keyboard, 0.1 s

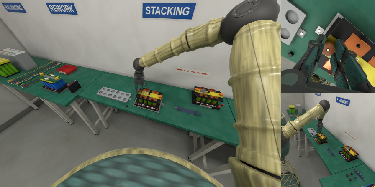R -13 535 593, -1 100 0, 100 1 0, 22. Camera 642, 0 70 71, 100 0 0

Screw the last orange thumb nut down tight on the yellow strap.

> e12 x5
